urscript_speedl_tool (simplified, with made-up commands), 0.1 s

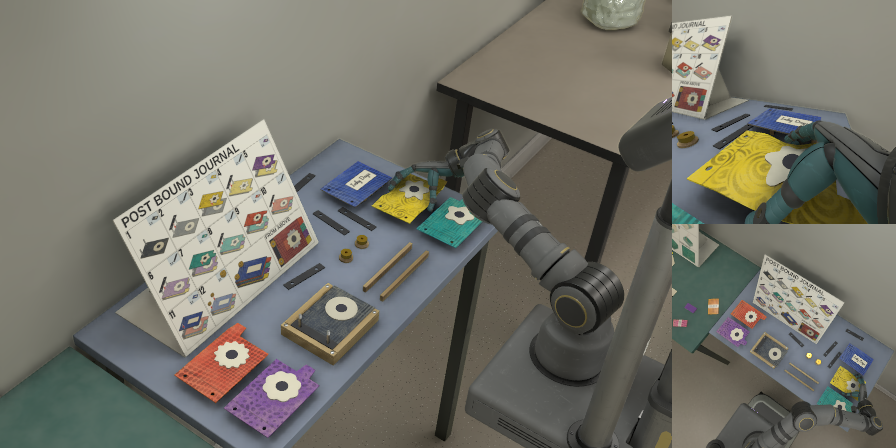R 214 1242 1577, -46 71 -52, -80 -7 60, 81, tips 13 -16 100, 18 91 103, 4 92 104. Base. Camera 1264, 2 64 76, 100 -4 0

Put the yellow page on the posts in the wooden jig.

speedl(in_tool([0.090, -0.004, -0.013, 0.00, 0.00, 0.00]), a=5)
rq_move(0)
set_thumb([0.000, 0.000, 0.000])
set_index([0.000, 0.000, 0.000])
set_middle([0.000, 0.000, 0.000])
set_base([0.000, 0.000, 0.00])
